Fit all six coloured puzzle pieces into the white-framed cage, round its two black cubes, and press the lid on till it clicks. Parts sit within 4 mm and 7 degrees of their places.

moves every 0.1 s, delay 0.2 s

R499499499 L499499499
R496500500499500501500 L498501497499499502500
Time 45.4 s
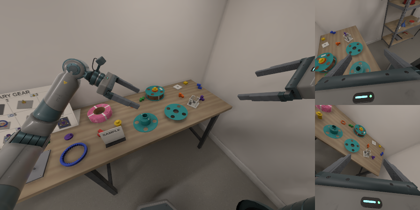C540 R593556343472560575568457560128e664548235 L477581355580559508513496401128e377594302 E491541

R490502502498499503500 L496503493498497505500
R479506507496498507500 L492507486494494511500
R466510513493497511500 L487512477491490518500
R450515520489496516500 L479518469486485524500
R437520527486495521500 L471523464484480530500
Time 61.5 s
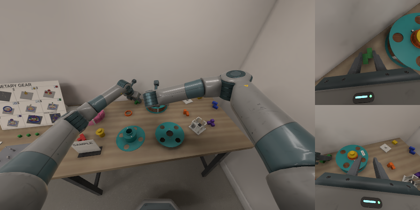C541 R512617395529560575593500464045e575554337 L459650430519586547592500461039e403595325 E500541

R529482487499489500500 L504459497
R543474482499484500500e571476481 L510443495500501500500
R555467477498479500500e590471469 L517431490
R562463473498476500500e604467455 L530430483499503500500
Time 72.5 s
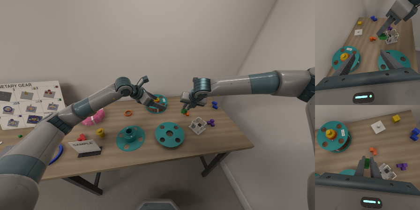C541 R550621375488588546598517491019e632542309 L512611375567568530540502408100e394593322 E500541

R532498474529465506500 L577517478499535501500
R531501476534469499500e548529422 L571516480499533501500
R528505478535473493500 L564514481500530501500
R522511482531479492500 L553511484500526501500
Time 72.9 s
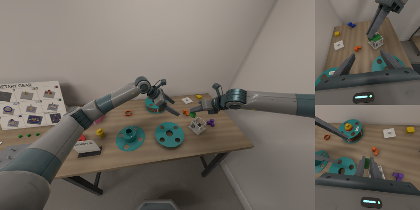C541 R559620368460572557591523534019e653552282 L536617369572570503503501400100e414593330 E500541

R516517485524484492500 L543509486500521501500
R509519490515490495500 L530506490500515501500
R504518494 L520504493500510501500
hold
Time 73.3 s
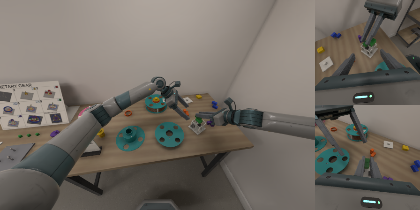C541 R565624364453558567583502555019e659559267 L551620364569571484478500402100e432592333 E500541

hold
R499501499
L500499499
hold
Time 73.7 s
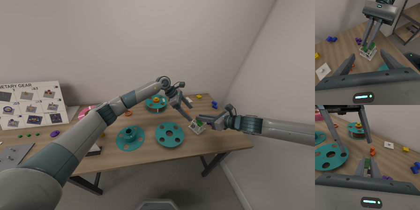C541 R566628363453556568582500557019e660561266 L553621363568571481473500404100e436591334 E500541

hold
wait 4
R498499499 L497499499
R497499499
L496499499
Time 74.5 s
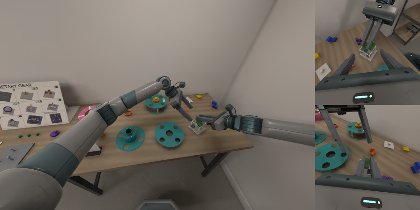C541 R566628363453556568582500557019e660561267 L554621364568571481474500404100e436591334 E500541

hold
hold
hold
hold
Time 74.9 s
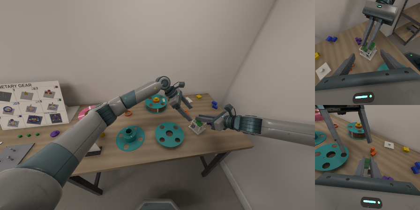C541 R565628363453556568582500557019e660561267 L553621364568571481474500404100e435591334 E500541

R499499500
R499501501501500499500
R499502501e499506502
R499504501e500509500
R499505500e499511500
R500506500e499510500
R499506499e499508501
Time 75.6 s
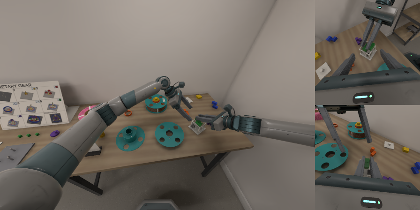C541 R565629364453556568582499557019e659563267 L553621364568571481474500404100e435591334 E500541

R499506499e498510501
R499506499e499509500
R499506499e499509500
R499507499e500509499
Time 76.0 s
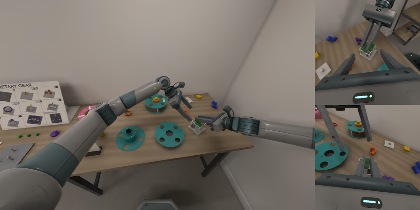C541 R565631364453556568582499557019e659566267 L553621364568571481474500404100e435591334 E500541

R499507499e498510501
R499506499e499509500
R499506499e499509500
R499506499e499508500
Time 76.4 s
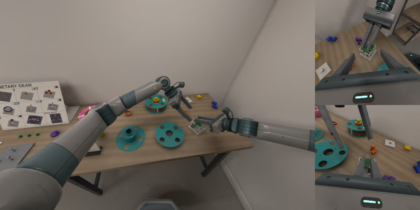C541 R565633364453556568582499557019e659569266 L553621364568571481474500404100e435591334 E500541

R499506499e499508500
R499506499e499508500
R499506499e498510500
R499505499e499509499
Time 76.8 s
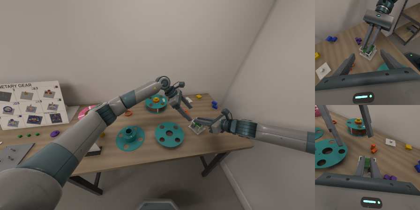C541 R565636364453556568582499557019e659571266 L553621364568571481474500404100e435591334 E500541

R499505499e499509499
hold
R499502499
R499502499
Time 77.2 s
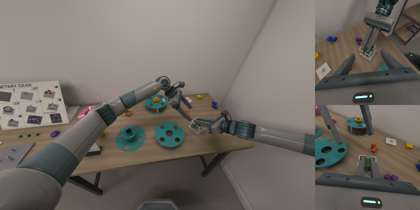C541 R565637364453556568582499557019e659574265 L553621364568571481474500404100e435591334 E500541

R499503499499500499500
R499504500498500499500
R499505499
R499505499
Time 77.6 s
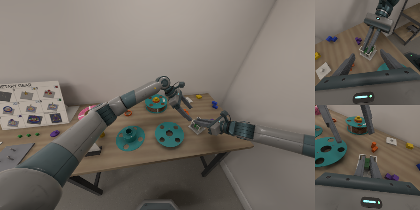C541 R565639364453557568582499557019e658574266 L553621364568571481474500404100e435591334 E500541

hold
hold
hold
hold
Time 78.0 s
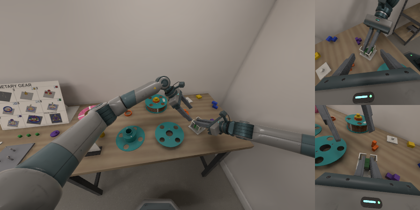C541 R565640364454558567582500557019e658575266 L553621364568571481474500404100e435591334 E500541

R499499499500500499505 L499499499500500499466
hold
hold
hold
R499496499 L499496499
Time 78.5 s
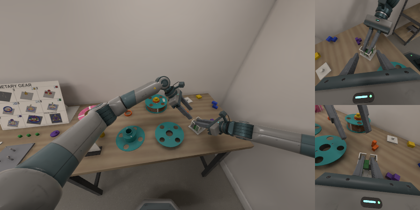C541 R565640364454558567582499557024e658575266 L553621364568571481474500404066e435591333 E500541

R499492499 L498490499
R499484499 L497478498
R499475499 L495462498
R500467498 L493446497501499500500
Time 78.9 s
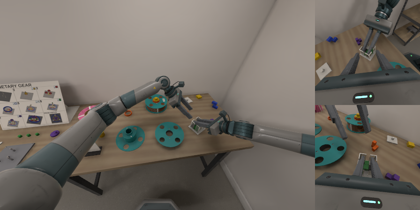C541 R565639364454558567582499557024e658574266 L553619364568571481474500404066e435590334 E500541

R500461497 L490431497
R502460494 L486423496500498501500
R505461490 L480419495500497500500
R507466488 L469425492500495501500
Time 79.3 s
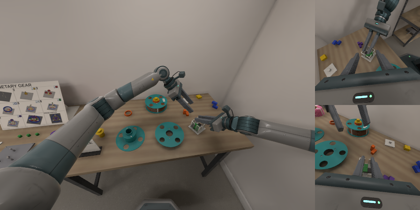C541 R566628363454558567582499557024e660569264 L550601363568571483475501403066e433580337 E500541

R507473488 L455435490500493500500
R504482491 L440451487499491501500
L428469485499489501500
L421484484499488501500
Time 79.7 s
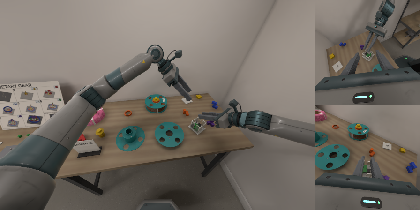C541 R568619360454558567582499557024e661565260 L539580361569571487482500402066e422569338 E500541

L418493483499487501500
L417497483499486501500
L417500482499486501500
L416501482499487501500
